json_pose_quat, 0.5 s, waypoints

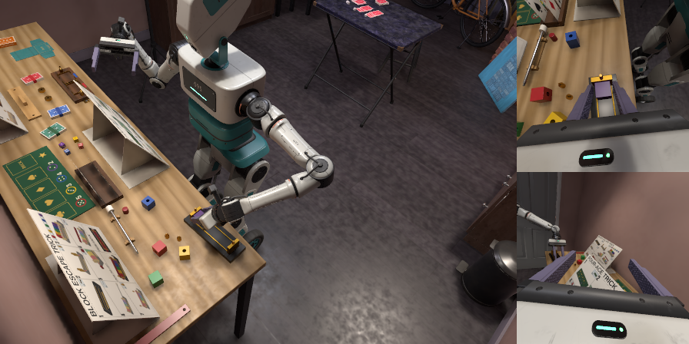R 339 -266 370, 57 82 -7, 82 -56 13, 128. L 365 287 56, 6 -62 -78, -99 -10 1, 47. Base. Camera 776 916 1192, -48 -44 -76, -74 67 8
{"right": {"position": [0.339, -0.266, 0.370], "rotation": [0.275, -0.626, -0.379, -0.624], "gripper": 0.128}, "left": {"position": [0.365, 0.287, 0.056], "rotation": [0.224, 0.701, -0.631, 0.245], "gripper": 0.047}, "base": [0.000, 0.000, 0.000]}

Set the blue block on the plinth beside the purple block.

{"left": {"position": [0.395, 0.247, 0.088], "rotation": [0.230, 0.705, -0.618, 0.260], "gripper": 0.056}}
